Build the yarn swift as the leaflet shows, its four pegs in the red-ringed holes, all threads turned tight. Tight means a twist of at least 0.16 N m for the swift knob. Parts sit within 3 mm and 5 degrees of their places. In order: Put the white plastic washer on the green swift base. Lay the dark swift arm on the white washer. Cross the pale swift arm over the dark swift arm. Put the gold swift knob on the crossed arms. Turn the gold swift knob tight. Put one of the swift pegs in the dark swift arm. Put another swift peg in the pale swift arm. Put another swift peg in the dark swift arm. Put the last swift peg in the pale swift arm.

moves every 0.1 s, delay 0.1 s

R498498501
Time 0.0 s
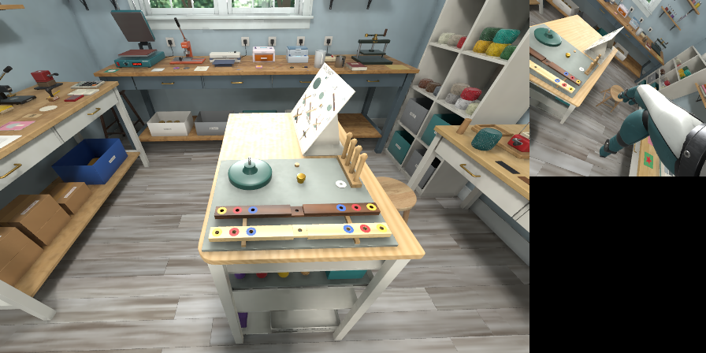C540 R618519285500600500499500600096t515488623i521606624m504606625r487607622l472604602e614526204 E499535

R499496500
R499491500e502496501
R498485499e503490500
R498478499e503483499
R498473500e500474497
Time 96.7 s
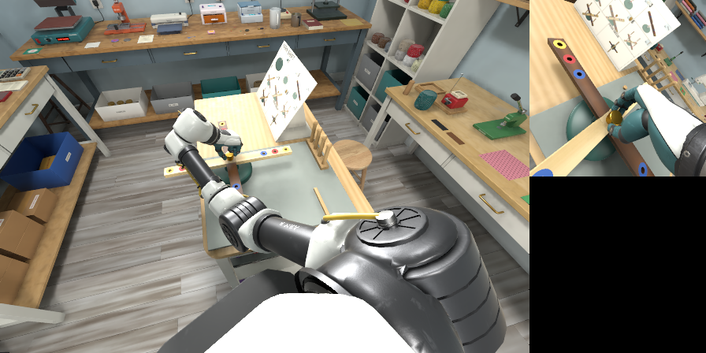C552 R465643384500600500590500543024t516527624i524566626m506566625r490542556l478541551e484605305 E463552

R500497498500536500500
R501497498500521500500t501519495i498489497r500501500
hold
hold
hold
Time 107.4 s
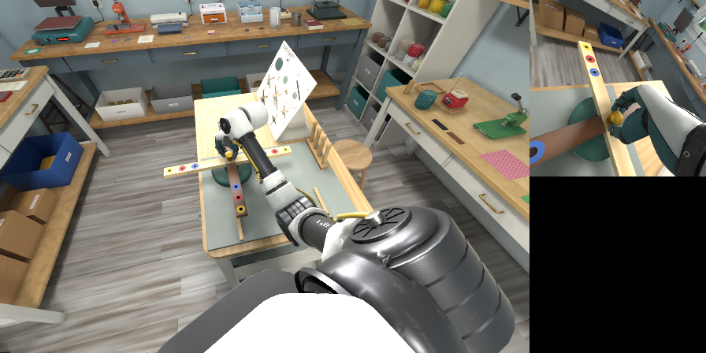C552 R465643384500600499427501569024t514528624i524566625m506567625r490540559l479540553e514623301 E463552

R500498498500562499500
R500498498500563499500i498490497r499501499l500501499
R500498498500562499500
R500498498500563498500
R500498498499563498500r500501499l500501500
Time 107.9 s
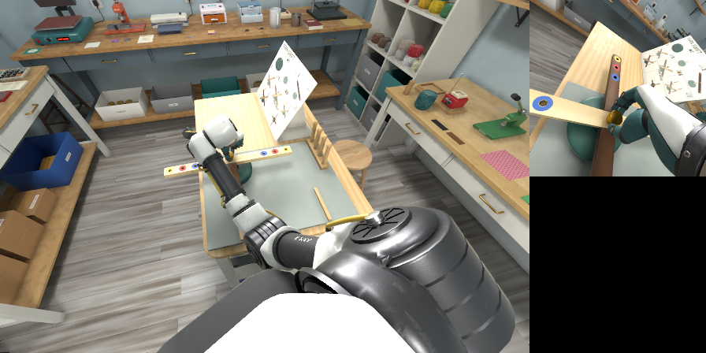C552 R465643384498600500523501597024t516528624i525566625m506567625r490542557l479541551e495620294 E463552

R499498498499563499500
R500497498500561499500
R500497498500554499500
R500497498500548499500
R500497498500536500500
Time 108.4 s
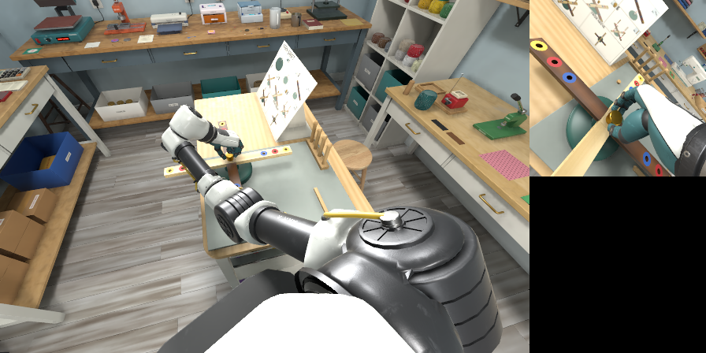C552 R465643384500600500593501536024t516528624i524566625m506566625r490542556l478542551e482600308 E463552

R501497498500520500500
hold
hold
hold
Rt500510498i499495499m500496499
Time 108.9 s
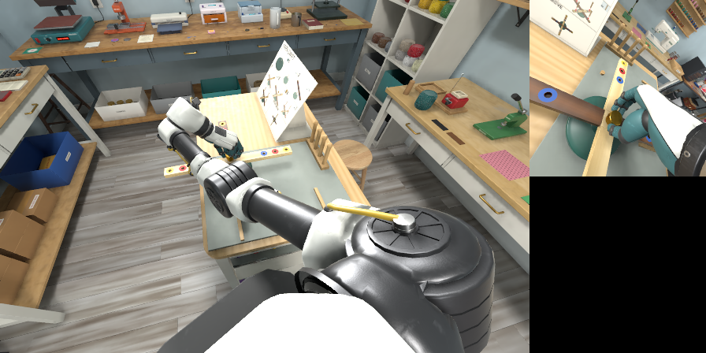C552 R465643384500600500599500511025t516527624i525566625m506566625r490542556l478542551e481594312 E463552

Rt499500500i500499500m500501500
Rt500498500i500502500m500502500
R500498498500496500500t500496500i500504500m500504500
R499499498500483500500i500505500m500504500
R499499498501468500500
R500499498501456500500t500498500m500502500r500499502l500499501
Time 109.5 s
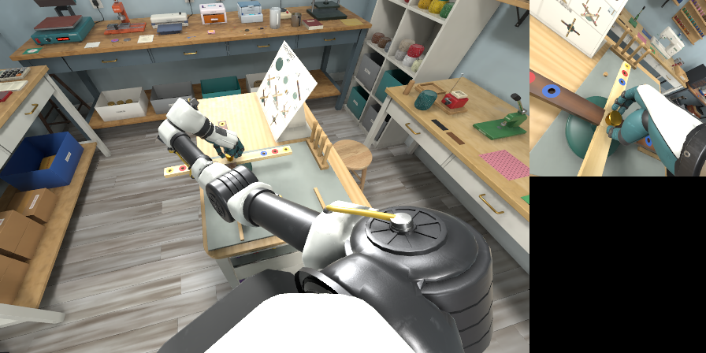C552 R465643384499600499595501531033t516523624i525571625m506570625r490542556l478542551e483601308 E463552

R501498498501447500500t499499500i499501500r500499504l501497503
R500498498500442500500t499499500m500501500r500497505l501498505
R500498498500439500500r500499506l500499503
R500498499501438500500l500500502
R501498499501437500500r500501503l500500502
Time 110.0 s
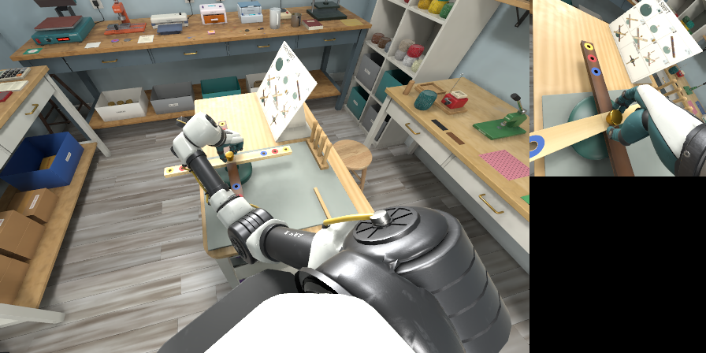C552 R465643384499600499530501595035t516522624i524572625m506572625r490540563l478539556e495620295 E463552

R500498499501437500500r500500502
R500498499501438500500r500500502
R499498499500438500500l500500502
R499498499500438500500r500500501
R499497499500437500500
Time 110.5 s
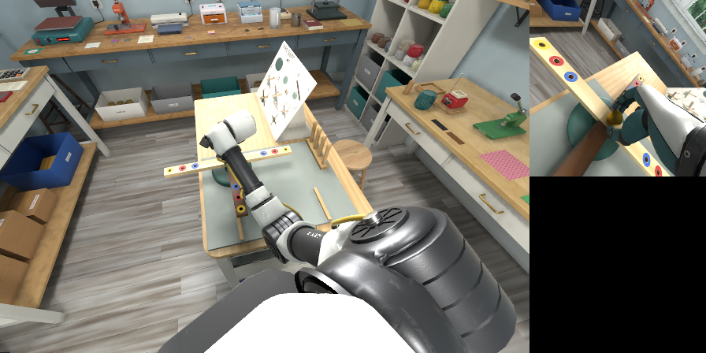C552 R465643385501600500433500574036t515522624i524572625m506572625r490540566l478539558e514623301 E463552

R500498498499437500500l501500501
R500497499499438501500
R500498499499439501500
R500497499499442501500
R500497498499450500500
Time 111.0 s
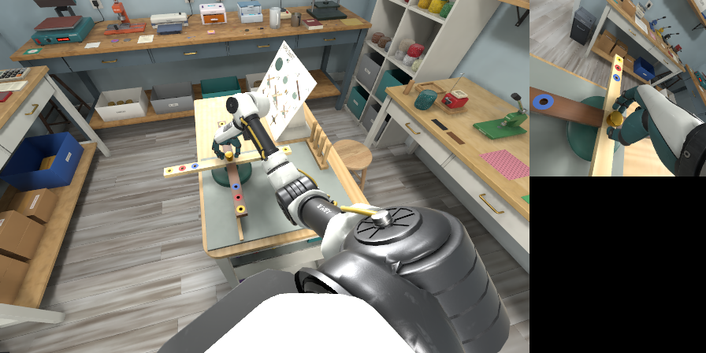C552 R465643384501600501402501481036t515521624i524572625m506572625r490540566l479539559e516609320 E463552

R500497498499459500500
R500497498500464500500
R500497498500472500500
R500497497500484500500
hold
